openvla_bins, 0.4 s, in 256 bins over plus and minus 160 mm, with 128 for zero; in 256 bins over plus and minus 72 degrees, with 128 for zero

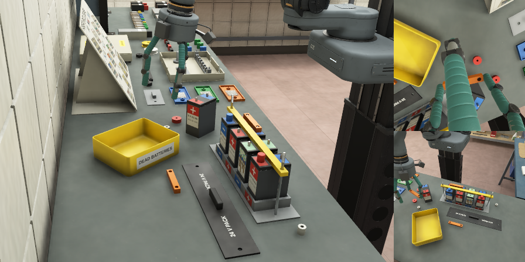R -83 -119 1196, -20 87 45, -45 -49 75, 97. Camera 561, 4 -89 -45

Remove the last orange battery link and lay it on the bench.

95 154 187 127 135 131 176
